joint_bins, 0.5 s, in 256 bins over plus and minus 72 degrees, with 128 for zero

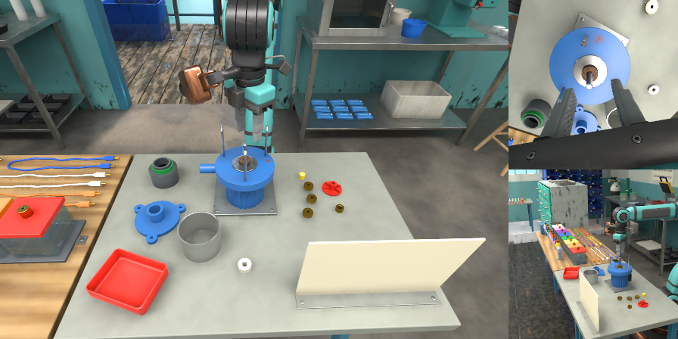R joints 8 -26 117 1 89 42, 390 -43 223, 0 1 -100, 77 64 1, 44. Camera 927 -60 582, -75 4 -66, 4 100 2

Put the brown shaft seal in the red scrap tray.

128 128 140 128 116 133 103
